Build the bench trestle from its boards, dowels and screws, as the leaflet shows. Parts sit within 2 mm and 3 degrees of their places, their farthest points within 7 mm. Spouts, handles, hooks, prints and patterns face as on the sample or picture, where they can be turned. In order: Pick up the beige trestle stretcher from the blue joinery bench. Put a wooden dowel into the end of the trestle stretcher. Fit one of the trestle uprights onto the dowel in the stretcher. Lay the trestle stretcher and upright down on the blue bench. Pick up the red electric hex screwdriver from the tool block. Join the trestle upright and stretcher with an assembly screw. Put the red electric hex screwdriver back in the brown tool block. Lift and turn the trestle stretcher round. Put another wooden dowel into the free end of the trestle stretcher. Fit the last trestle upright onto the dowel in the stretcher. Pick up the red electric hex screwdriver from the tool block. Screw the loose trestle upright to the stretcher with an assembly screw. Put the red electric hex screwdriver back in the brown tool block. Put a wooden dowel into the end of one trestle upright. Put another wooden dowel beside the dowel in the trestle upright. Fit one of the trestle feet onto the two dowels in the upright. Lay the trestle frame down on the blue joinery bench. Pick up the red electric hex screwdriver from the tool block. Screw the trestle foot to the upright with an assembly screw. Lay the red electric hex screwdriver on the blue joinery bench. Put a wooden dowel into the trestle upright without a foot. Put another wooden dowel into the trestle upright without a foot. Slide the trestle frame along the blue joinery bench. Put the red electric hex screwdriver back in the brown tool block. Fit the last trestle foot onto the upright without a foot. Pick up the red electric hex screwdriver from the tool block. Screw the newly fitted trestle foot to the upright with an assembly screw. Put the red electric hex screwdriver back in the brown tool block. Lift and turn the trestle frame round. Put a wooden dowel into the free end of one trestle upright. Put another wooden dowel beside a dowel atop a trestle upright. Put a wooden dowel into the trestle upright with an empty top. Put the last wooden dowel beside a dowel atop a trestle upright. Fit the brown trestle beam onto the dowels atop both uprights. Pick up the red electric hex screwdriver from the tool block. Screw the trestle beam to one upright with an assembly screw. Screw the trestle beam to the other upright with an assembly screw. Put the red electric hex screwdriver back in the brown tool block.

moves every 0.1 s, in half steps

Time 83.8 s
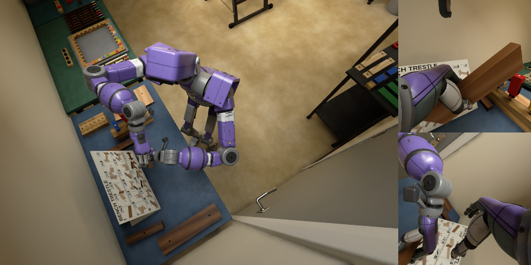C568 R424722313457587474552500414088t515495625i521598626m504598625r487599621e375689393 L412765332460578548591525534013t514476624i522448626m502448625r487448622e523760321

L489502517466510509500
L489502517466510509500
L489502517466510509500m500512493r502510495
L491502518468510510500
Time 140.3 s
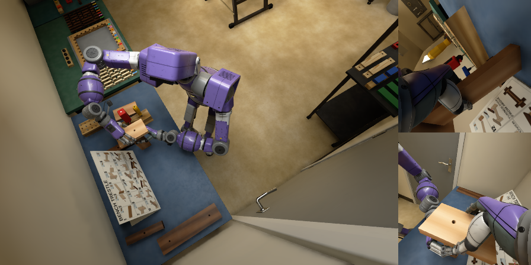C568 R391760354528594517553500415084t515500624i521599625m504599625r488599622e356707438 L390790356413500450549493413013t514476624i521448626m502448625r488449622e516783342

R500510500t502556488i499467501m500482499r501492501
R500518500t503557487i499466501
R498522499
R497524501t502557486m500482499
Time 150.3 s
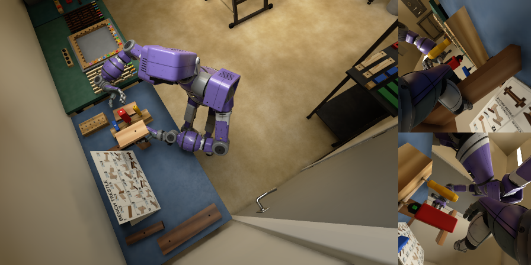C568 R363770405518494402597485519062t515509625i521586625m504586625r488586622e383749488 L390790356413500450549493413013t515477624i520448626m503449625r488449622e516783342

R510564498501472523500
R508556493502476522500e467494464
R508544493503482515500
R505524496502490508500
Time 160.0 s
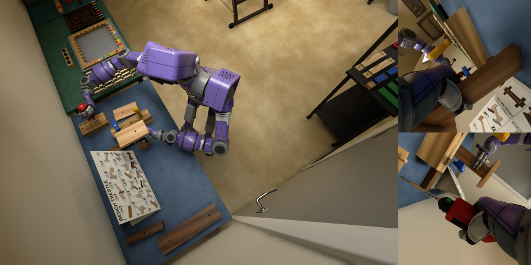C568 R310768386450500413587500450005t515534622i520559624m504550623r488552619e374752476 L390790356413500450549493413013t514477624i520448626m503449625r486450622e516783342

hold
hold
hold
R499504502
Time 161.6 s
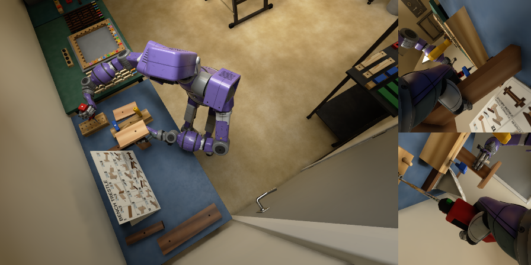C568 R310771387450500413587500450005t512534623i520557623m504550623r488552619e374753475 L391790356413500450550493413013t514477624i520448626m504449625r486450622e516783342

R499494502 Lm501511494
R500488500t504512497i500494499
R500482500 Lm502512493
R500484500 Lm504514492
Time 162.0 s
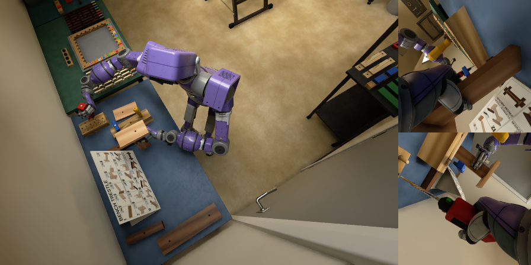C568 R310768387450500413587500450005t515534623i521559624m504550623r488552619e375752476 L390790356413500450549493413013t514477624i520448626m501449625r486450622e516783342

R501494498t501510497
hold
hold
R500506500
R500512500
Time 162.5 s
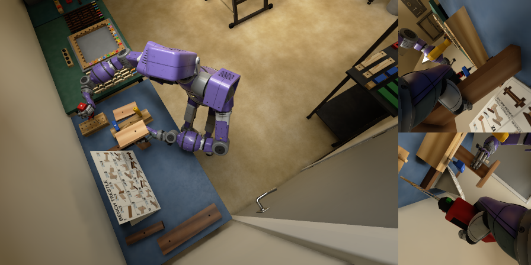C568 R310769387450500413587500450005t515534623i521559624m504550623r488552619e375752476 L390790356413500450549493413013t514477624i520448626m502449625r486450622e516783342

R500514500
R500512500
R500512500
R500514500
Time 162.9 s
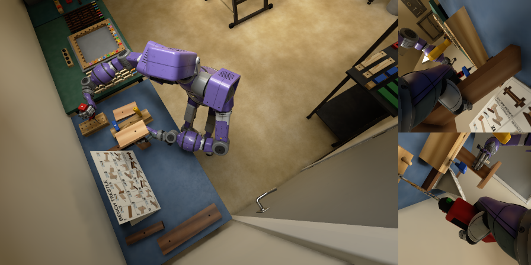C568 R310771387450499413587500450005t514534623i521559624m504550623r488552619e375754475 L391790356413500450550493413013t514477624i520448626m502449625r486450622e516783342

hold
R499510502
R499502502
R499494502
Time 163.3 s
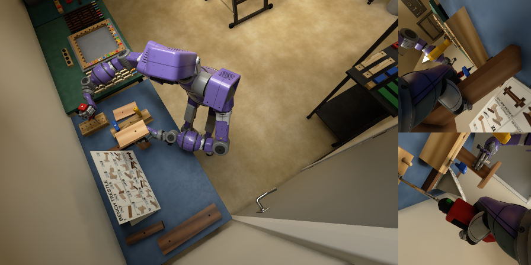C568 R310771387450500413587500450005t513534623i521559624m504550623r488552619e374753475 L391790356413500450549493413013t514477624i520448626m502449625r486450622e516783342

R500488500
R500482500
hold
hold
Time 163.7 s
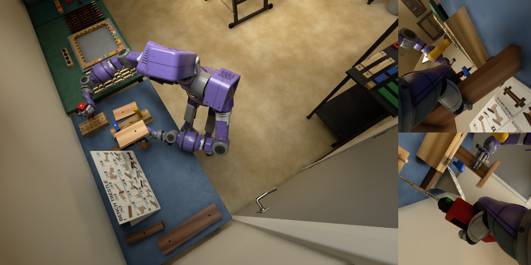C568 R310768387450500413587500450005t515534623i521559624m504550623r488552619e375752476 L390790356413500450549493413013t514477624i520448626m502449625r486450622e516783342

hold
R502500501
R503502504
R503504504
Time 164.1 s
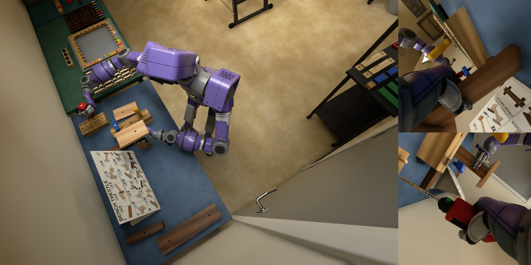C568 R310768387450500413587500450005t515534623i521559624m504550623r488552619e375752476 L390790356413500450549493413013t514477624i520448626m502449625r486450622e516783342

hold
R500504500
R500506500
R500508500
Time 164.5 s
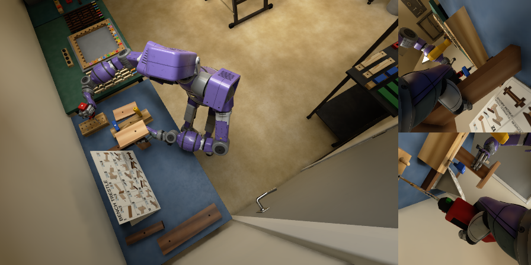C568 R311770388450500413587500450005t515534623i521559624m504550623r488552619e375753476 L390790356413500450549493413013t514477624i520448626m502449625r486450622e516783342

R500510500
hold
R500502500
R500494500
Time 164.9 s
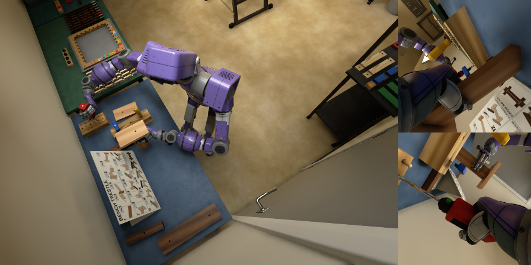C568 R311771388450500413587500450005t514534623i521559624m504550623r488552619e375753476 L391790356413500450550493413013t514477624i520448626m502449625r486450622e516783342

R500488500
R500482500
R500482500
hold
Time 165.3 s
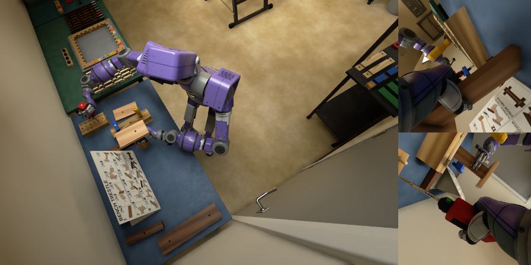C568 R311768388450500413587500450005t515534623i521559624m504550623r488552619e375752477 L390790356413500450549493413013t514477624i520448626m502449625r486450622e516783342

hold
R498498499
hold
R500500500
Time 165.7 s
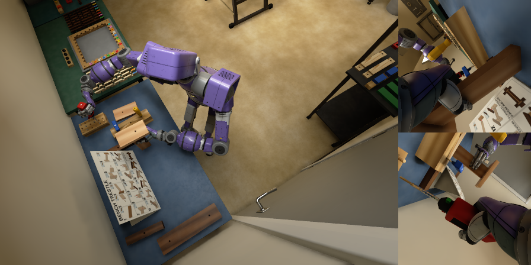C568 R311767388450500413587500450005t515534623i521559624m504550623r488552619e375752477 L390790356413500450549493413013t514477624i520448626m502449625r486450622e516783342

R499506502t501510498i500491497
R499510502
R497506501
R500502500i500493498
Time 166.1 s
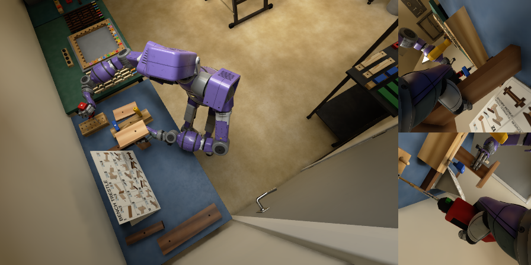C568 R310769388450500413587500450005t515534623i521558624m504550623r488552619e375753476 L390790356413500450549493413013t514477624i520448626m502449625r486450622e516783342

R500504500
R500508500
R500510500
R500510500
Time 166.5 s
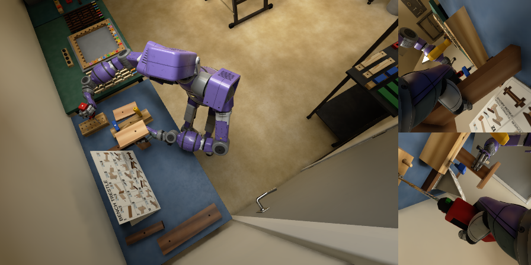C568 R310770388450500413587500450005t514534623i522558624m504550623r488552619e375753476 L390790356413500450550493413013t514477624i520448626m502449625r486450622e516783342

hold
hold
R500498500
R500490500
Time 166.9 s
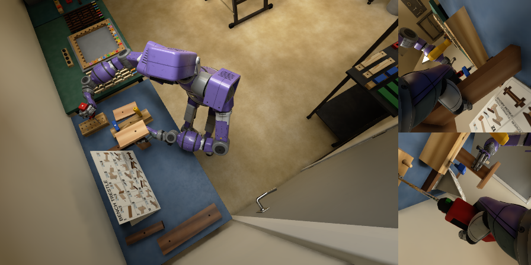C568 R310770388450500413587500450005t514534623i522558624m504550623r488552619e375753476 L391790356413500450549493413013t514477624i520448626m502449625r486450622e516783342

R498482499 Li498533481m503513493
R498480499
R500488500
hold
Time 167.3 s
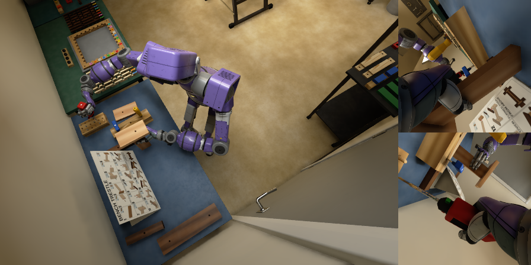C568 R310767388450500413587500450005t515534623i522558624m504550623r488552619e375752477 L390790356413500450550493413013t514477624i520448626m503449625r486450622e516783342

R500498500
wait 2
R503504499
R504510500
R503508499
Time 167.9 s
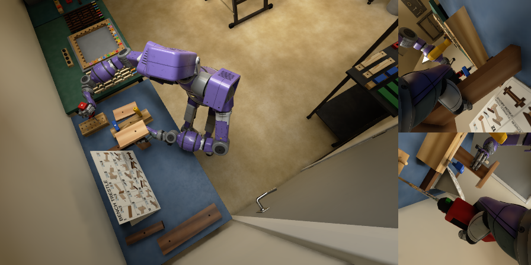C568 R311769388450500413587500450005t515534623i522558624m504550623r488552619e375752477 L390790356413500450550493413013t514477624i520448626m503449625r486450622e516783342

hold
R500502500
R500506500
R500508500t502511497i499493498
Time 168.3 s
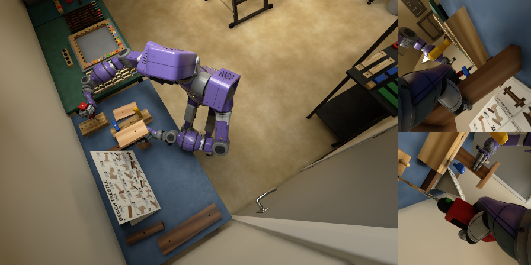C568 R311770388450500413587500450005t515534623i522558624m504550623r488552619e375753477 L390790356413500450550493413013t514477624i520448626m503449625r486450622e516783342

R500508500
R500508500
R500508500
hold
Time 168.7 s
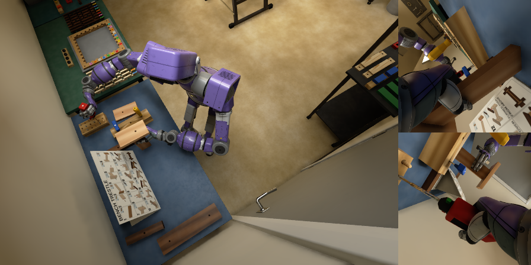C568 R311771388450500413587500450005t514534623i521558624m504550623r488552619e375753476 L391790356413500450550493413013t514477624i520448626m503449625r486450622e516783342

hold
R500498500
R500490500
R500482500
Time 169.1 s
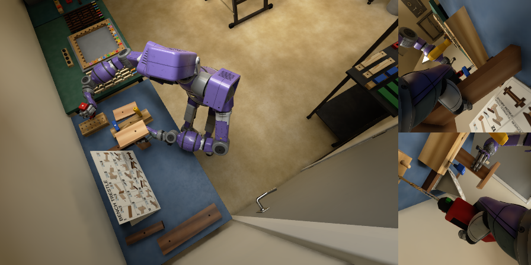C568 R311770388450501413587500450005t515534623i521558624m504550623r488552619e375753477 L390790356413500450550493413013t514477624i520448626m503449625r486450622e516783342

R498478499
hold
R501494498
hold
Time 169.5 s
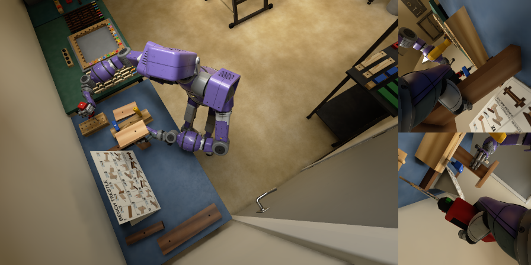C568 R311767388450500413587500450005t515534623i521558624m504550623r488552619e375752477 L390790356413500450550493413013t514477624i520448626m503449625r486450622e516783342

hold
R498506499
R496512498
R496510498
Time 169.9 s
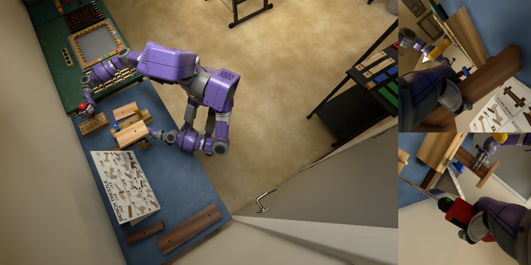C568 R311769388450500413587500450005t515534623i521558624m504550623r488552619e375752477 L390790356413500450550493413013t514477624i520448626m503449625r486450622e516783342

Lt504450476r502508496
R500502500
R500506500
R500508500
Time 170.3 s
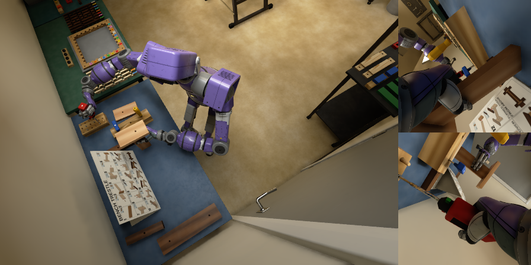C568 R311770388450500413587500450005t515534623i521558624m504550623r488552619e375753476 L391790356413500450550493413013t514477624i520448626m503449625r486450622e516783342

R498508499
R500508500
R500510500
hold
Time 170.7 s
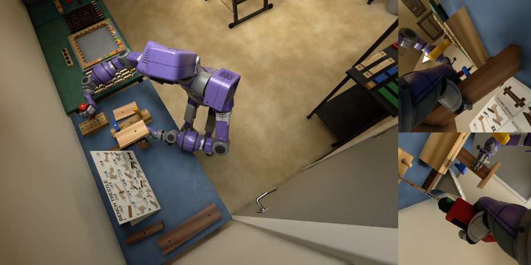C568 R311771388450500413587500450005t514534623i521558624m504550623r488552619e375753476 L391790356413500450550493413013t514477624i520448626m503449625r486450622e516783342

R500506500
R500500500
R500490500
R498484499
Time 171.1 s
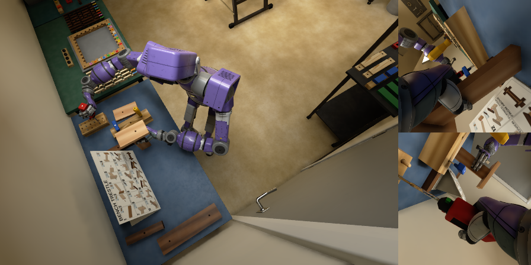C568 R311770388450501413587500450005t515534623i521558624m504550623r488552619e375753476 L390790356413500450549493413013t514477624i520448626m503449625r486450622e516783342

R498480499
R500488500
R500494500
hold
hold
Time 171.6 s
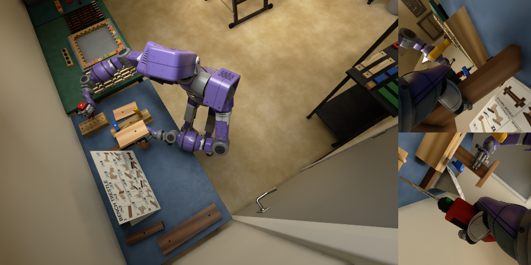C568 R310768388450500413587500450005t515534623i521558624m504550623r488552619e375752477 L390790356413500450550493413013t514477624i520448626m503449625r486450622e516783342

R497502496504500497500
R494506494507500495500
R490508493507500495500
R490506493507500495500
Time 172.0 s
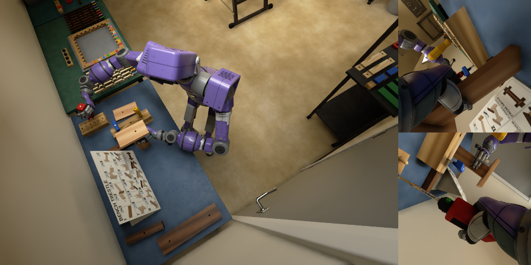C568 R309769386450505413587499450005t515534623i521558624m504550623r488552619e373751476 L390790356413500450550493413013t514477624i520448626m503449625r486450622e516783342

R494504494
hold
hold
hold
R501502498
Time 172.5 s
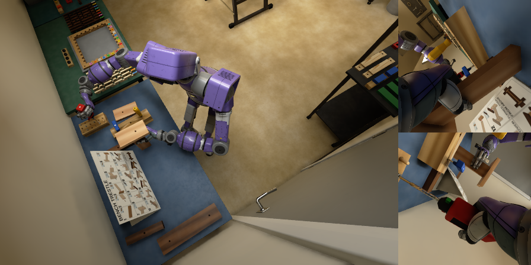C568 R309770386450506413587499450005t515534623i521558624m504550623r488552619e372750475 L390790356413500450550493413013t514477624i520448626m503449625r486450622e516783342

R501506498
R500508500
R502506501
hold
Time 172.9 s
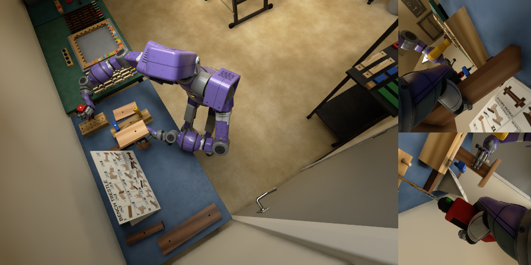C568 R309771386450506413587499450005t515534623i521558624m504550623r488552619e373751474 L390790356413500450550493413013t514477624i520448626m503449625r486450622e516783342

R500502500
hold
hold
hold
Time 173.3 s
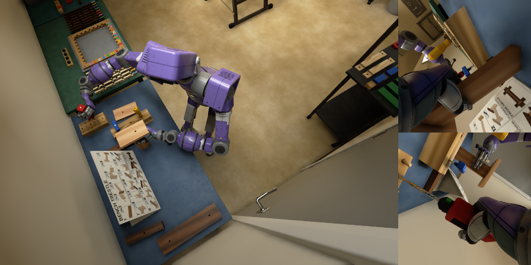C568 R309771386450506413587499450005t515534623i521558624m504550623r488552619e373750474 L391790356413500450550493413013t514477624i520448626m503449625r486450622e516783342

R501498498t500510497r500498499
R501494498
R501496498
R502500496
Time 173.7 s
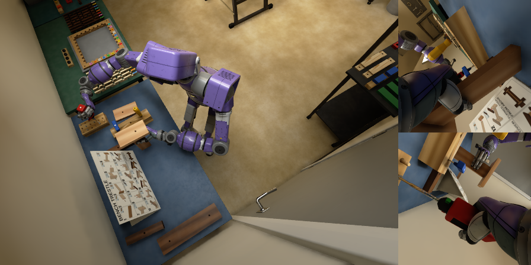C568 R309771386450506413587499450005t514534623i521558624m504550623r488552619e373750475 L390790356413500450549493413013t514477624i520448626m503449625r486450622e516783342

R501504498
R499506497
R500506500
R500502500
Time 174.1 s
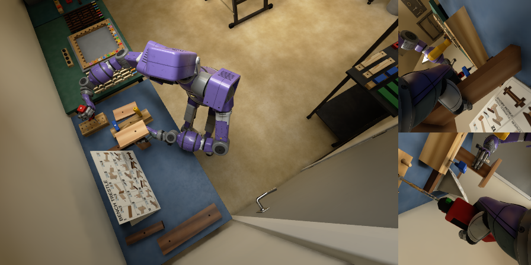C568 R309772385450506413587499450005t514534623i521558624m504550623r488552619e373751474 L391790356413500450550493413013t514477624i520448626m503449625r486450622e516783342

hold
hold
R500492500
R500484500
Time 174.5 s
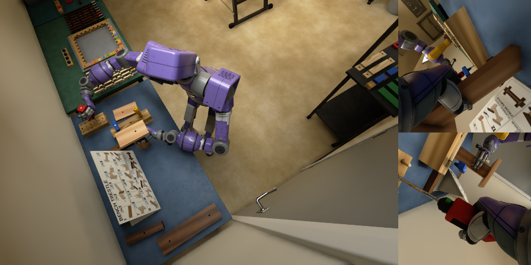C568 R309771385450506413587499450005t514534623i521558624m504550623r488552619e373751475 L390790356413500450549493413013t514477624i520448626m503449625r486450622e516783342

R498480499
R497482501
Rt502510498
R500496500
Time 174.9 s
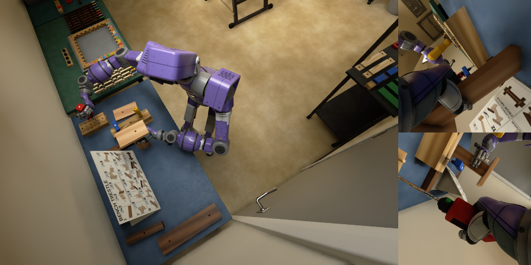C568 R309768385450506413587499450005t515534623i521558624m504550623r488552619e372749475 L390790356413500450549493413013t514477624i520448626m503449625r486450622e516783342

hold
hold
R500482500
R500462500
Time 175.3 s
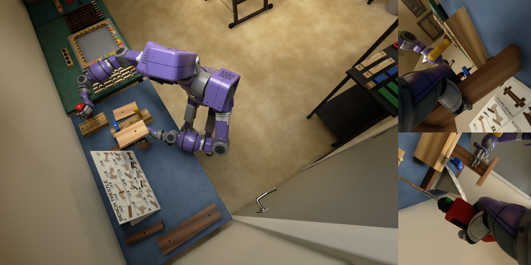C568 R309765385450506413587499450005t515534623i521558624m504550623r488552619e372749476 L390790356413500450549493413013t514477624i520448626m503449625r486450622e516783342

R500446500
R503438499
R519430494500496500500
R540428489500492500500
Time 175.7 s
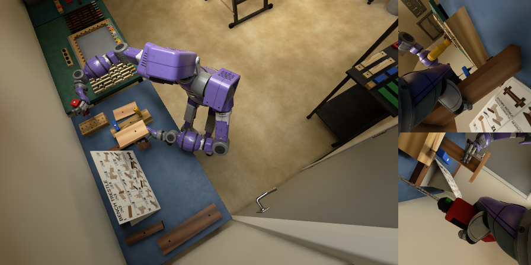C568 R312752385452506412588499452005t515534623i521558624m504550623r488552619e372744479 L390790356413500450549493413013t514477624i520448626m503449625r486450622e516783342

R559432484501488498500
R572436479501486498500
R582438478500484500500
R583442476500484500500
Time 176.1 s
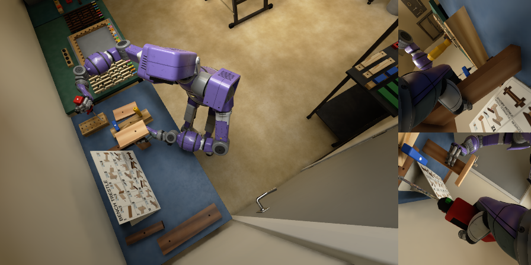C568 R328739380461506408592499461005t515534623i521558624m504550623r488552619e375742483 L390790356413500450549493413013t514477624i520448626m503449625r486450622e516783342

R586442475500482500500
R586446475500482500500
R587448476500484500500
R586450475500484500500e496486503
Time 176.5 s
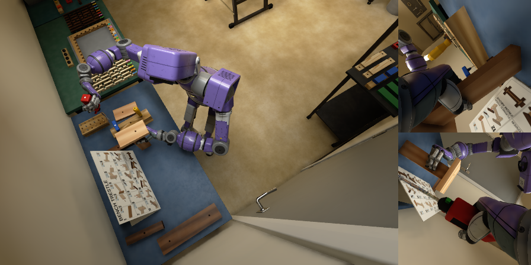C568 R347727375472506404596499472005t515534623i521558624m504550623r488552619e376741485 L390790356413500450550493413013t514477624i520448626m503449625r486450622e516783342

R588450474501482498500e490480497
R588452474501482498500e488480493
R588450474500482500500
R588454474500482500500
